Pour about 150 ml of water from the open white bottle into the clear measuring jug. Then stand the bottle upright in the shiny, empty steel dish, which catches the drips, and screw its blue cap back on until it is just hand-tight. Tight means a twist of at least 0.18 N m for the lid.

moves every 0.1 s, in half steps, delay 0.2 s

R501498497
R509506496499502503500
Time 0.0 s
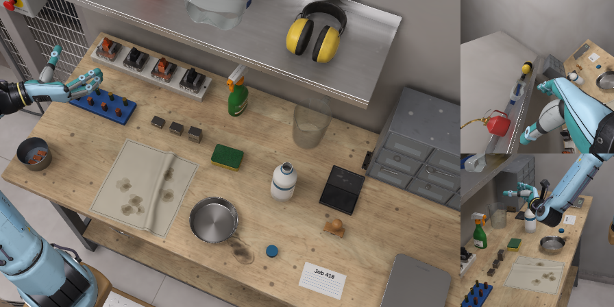C563 R407772449553494585585510448096t515488623i521606624m504606625r487607622l472604602e369707357

R525518492497506503500
R546536486494512507500
R564552481491516510500
R579566477491518514500
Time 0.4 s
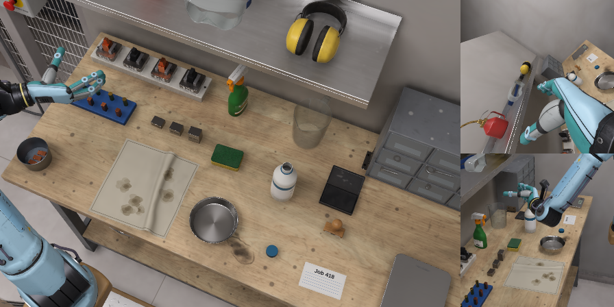C563 R411775448555496583583511445096t515488623i521606624m504606625r487607622l472604602e369708358

R589574475490522517500
R595578473488524518500
R597580472487524516500
R598580472487524516500
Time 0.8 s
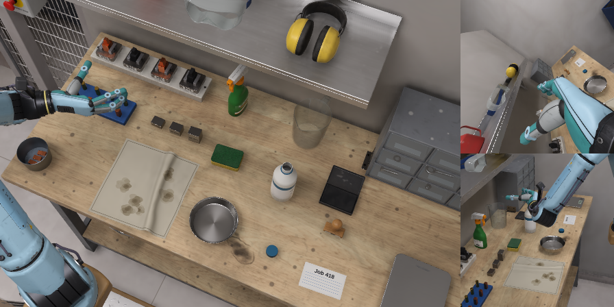C563 R427788444565506575574514435096t515488623i521606624m504606625r487607622l472604602e371710365

R598580472488524518500
R598580472486524519500
R597580472486522519500
R597580474488524518500
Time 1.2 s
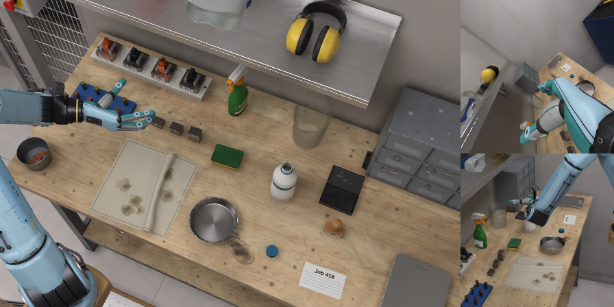C563 R444803439574519564562516423096t515488623i521606624m504606625r487607622l472604602e374715375

R597580474488524518500e532540569
R599580474488524518500
R599580474488522518500
R599580474488524518500
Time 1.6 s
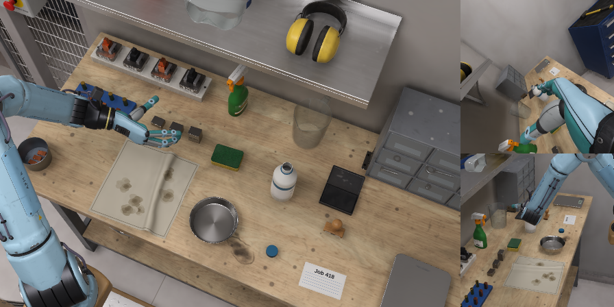C563 R462818435580531551549515414096t515488623i521606624m504606625r487607622l472604602e379722388

R599580474486524519500
R599580474486524519500
R599580474488522518500
R599580474488522518500
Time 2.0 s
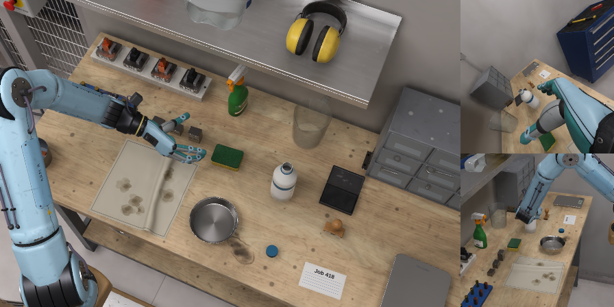C563 R480833430583544536534512407096t515488623i521606624m504606625r487607622l472604602e391731400

R599580474487522516500
R599580474488524518500
R599580474488524518500
R596576475490522517500
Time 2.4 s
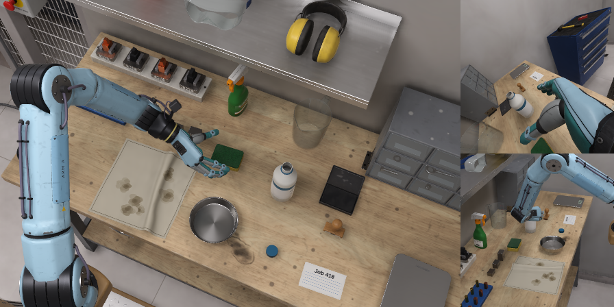C563 R498848425582554520520507402096t515488623i521606624m504606625r487607622l472604602e408742410

R588572478489520515500
R574560479492516512500
R558546483493512509500
R537528490496508506500
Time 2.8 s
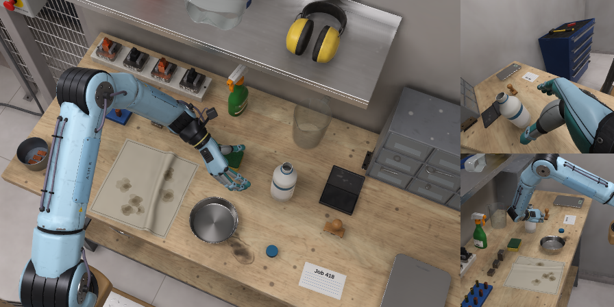C563 R514862421578562506506502400096t515488623i521606624m504606625r487607622l472604602e426754414

hold
hold
R499498498
hold
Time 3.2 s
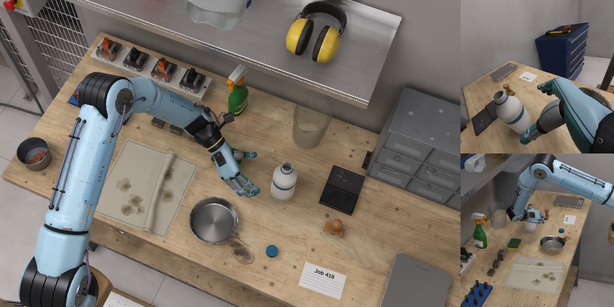C563 R519866419576565502502500400096t515488623i521606624m504606625r487607622l472604602e432758415

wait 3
R497496497
hold
hold
R499496498
hold
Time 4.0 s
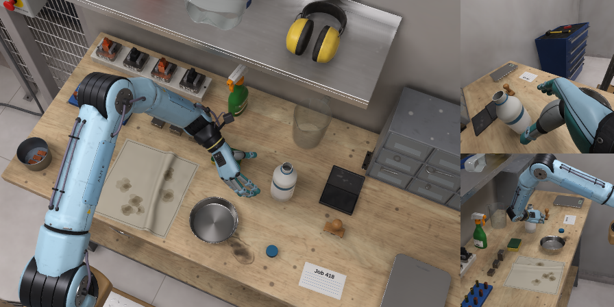C563 R518866419576564502502500400096t515488623i521606624m504606625r487607622l472604602e432758415

hold
hold
R497498499
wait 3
R513508499t500502501i500499501m500498500r500498500l500499501
R530518499t500505501i500495501m500495500r500495500l500497502
R549532500t500504501m500495500
